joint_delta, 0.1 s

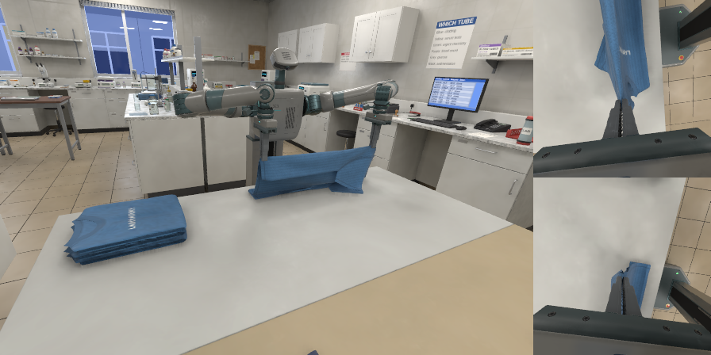R joints 100 56 -85 114 -80 99 -31, 535 -308 214, 1 0 -100, -100 0 -1, 4. L joints 118 56 -109 114 -74 87 -34, 530 315 214, 0 -1 -100, -100 0 0, 3. Torso joints 648. Base. Camera 1477 -746 555, -83 40 -38, 42 91 4

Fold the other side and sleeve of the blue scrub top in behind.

R520520514544534519531500 L527522513545524523527501 B500500500
